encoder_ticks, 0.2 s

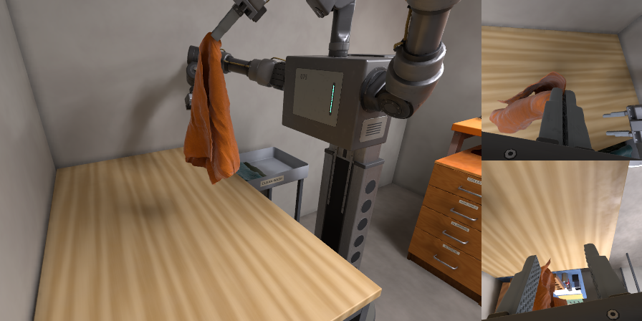R joints 108 61 -96 126 -57 21 73, 445 -225 1049, 7 57 -82, -100 0 -9, 49. L joints 143 26 -93 105 -65 16 -13, 520 64 1346, 58 -41 -71, -36 -90 23, 2. Torso joints 717. Base. Camera 805 686 1320, -45 -80 -39, -87 49 0
3274,2740,954,3480,1402,2285,2880,49,3675,2347,985,3247,1311,2231,1902,2,717,0,0,2048

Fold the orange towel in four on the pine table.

3274,2740,954,3480,1401,2285,2880,49,3674,2347,986,3247,1312,2231,1902,0,717,0,0,2048
